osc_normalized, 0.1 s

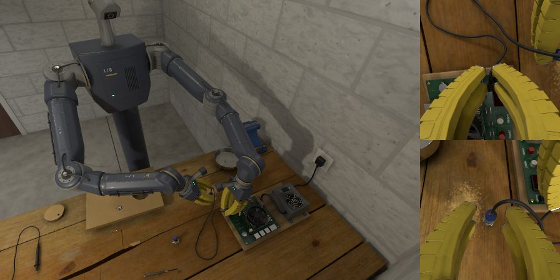R 694 81 45, 22 68 -70, 95 -31 0, 42. L 805 88 56, 0 -35 -94, -97 21 -8, 8. Camera 1117 -296 871, -57 48 -67, 62 79 4

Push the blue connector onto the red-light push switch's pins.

[-0.005, 0.000, 0.006, -0.006, -0.003, -0.073, 0.27, 0.000, 0.000, 0.000, 0.000, 0.000, 0.000, 1.00]
